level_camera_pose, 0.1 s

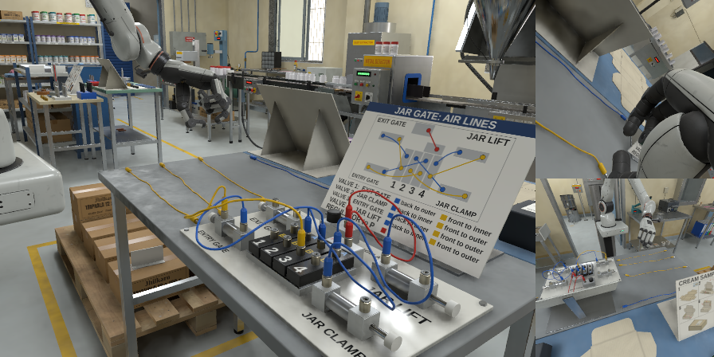R -147 200 1135, 33 92 -20, 88 -23 42, 11, tips 24 44 155, 25 90 157, 9 62 105, -14 57 94, -30 55 84. Base. Camera 390, 1 29 96, 100 -2 0
R463550534533592480588477542011t500500500i500500500m500500500r500500500l500500500 B500500500

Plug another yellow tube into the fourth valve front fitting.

R466552521537587466588479542011t500499500l500501499
